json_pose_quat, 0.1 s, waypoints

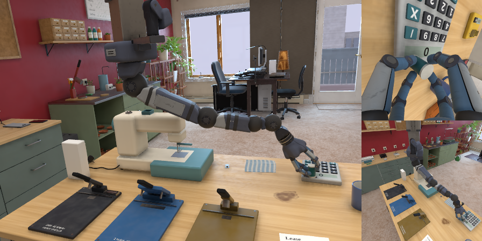R 515 513 820, 44 44 -79, 89 -11 44, 34, tips 0 -24 147, 25 0 147, 0 26 147, -25 0 147. Base. Camera 1111 -503 1345, -81 53 -26, 56 83 -7
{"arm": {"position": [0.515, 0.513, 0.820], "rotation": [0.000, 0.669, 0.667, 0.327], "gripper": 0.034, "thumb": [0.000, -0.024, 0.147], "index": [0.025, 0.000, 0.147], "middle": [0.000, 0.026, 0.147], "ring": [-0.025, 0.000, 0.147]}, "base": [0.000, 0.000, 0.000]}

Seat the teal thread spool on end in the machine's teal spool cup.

{"arm": {"rotation": [0.000, 0.670, 0.668, 0.324], "gripper": 0.017, "thumb": [0.000, -0.017, 0.144], "index": [0.014, 0.001, 0.142], "middle": [0.000, 0.014, 0.142], "ring": [-0.014, 0.000, 0.142]}}
